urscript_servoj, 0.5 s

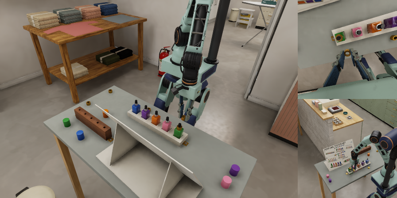R joints -50 25 -16 127 16 29 21, 340 222 107, 0 1 -100, 1 -100 -1, 23. Torso joints 409. Base. Camera 994 540 701, -63 -52 -58, -65 76 2
servoj([-0.8668, 0.4418, -0.2859, 2.2125, 0.2724, 0.5080, 0.3579])
rq_move(212)
set_torso([0.409])
set_base([0.000, 0.000, 0.0000])

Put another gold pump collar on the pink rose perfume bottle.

servoj([-0.7411, 0.4187, -0.3649, 2.1072, 0.2507, 0.6541, 0.1944])
rq_move(233)
